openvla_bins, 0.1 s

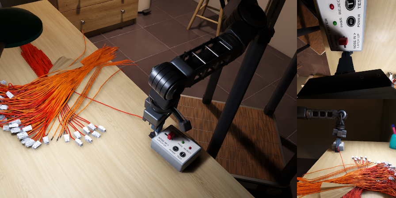R 26 82 863, -8 56 83, -64 61 -47, 1. Camera 697, 10 -72 -69

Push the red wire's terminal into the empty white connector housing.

128 129 128 127 128 128 0
